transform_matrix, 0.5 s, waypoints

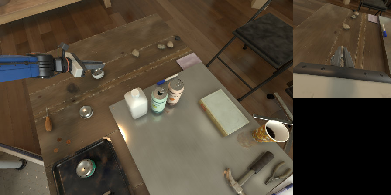R 326 820 43, 45 65 -62, 83 -56 1, 11. Camera 702 411 652, -12 42 -90, 96 28 0
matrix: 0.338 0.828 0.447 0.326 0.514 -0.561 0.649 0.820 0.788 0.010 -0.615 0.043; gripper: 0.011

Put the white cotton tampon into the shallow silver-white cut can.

matrix: 0.337 0.828 0.447 0.304 0.511 -0.560 0.652 0.799 0.791 0.009 -0.612 0.031; gripper: 0.008
